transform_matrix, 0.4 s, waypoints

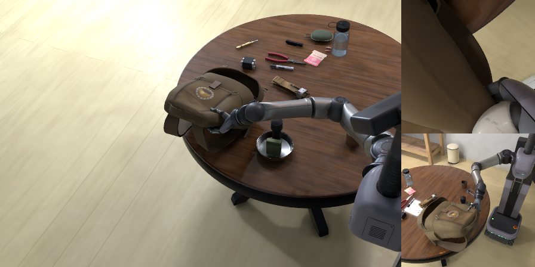R 704 -206 1013, 98 -18 -2, 7 47 -88, 38, tips 13 8 104, 17 59 106, 3 58 106, -11 60 103. Camera 96 790 2268, 37 -55 -75, -89 -45 -11
matrix: -0.169 0.068 0.983 0.704 -0.861 0.475 -0.181 -0.206 -0.479 -0.877 -0.021 1.013; gripper: 0.038; thumb: 0.013 0.008 0.104; index: 0.017 0.059 0.106; middle: 0.003 0.058 0.106; ring: -0.011 0.060 0.103

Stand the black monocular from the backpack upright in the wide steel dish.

matrix: -0.174 0.086 0.981 0.703 -0.790 0.583 -0.191 -0.237 -0.588 -0.808 -0.034 1.038; gripper: 0.023; thumb: 0.013 0.013 0.104; index: 0.017 0.054 0.105; middle: 0.003 0.053 0.105; ring: -0.010 0.058 0.102
